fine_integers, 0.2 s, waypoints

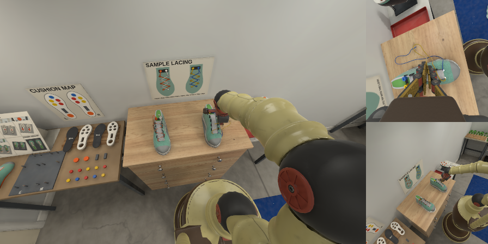R 462 -110 1084, 25 -26 -93, -93 20 -30, 2. Camera 42 187 1732, 57 -9 -82, -16 -99 0
46163,-10968,108369,-18811,24080,-5628,175

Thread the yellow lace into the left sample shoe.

46566,-10257,107873,-18818,24013,-5563,14
